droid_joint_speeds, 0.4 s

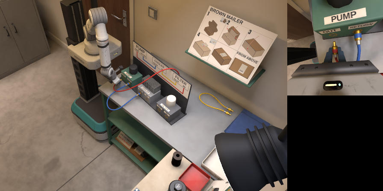R joints 25 40 135 47 33 29, 362 -42 39, -10 49 -87, 98 -12 -18, 16. Torso joints 564. Base. Camera 1383 -903 1374, -44 50 -75, 73 68 2

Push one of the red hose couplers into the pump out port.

[-0.10, -0.06, 0.04, -0.08, -0.12, 0.17, 1.00, 0.000, 0.000, 0.000, 0.000]
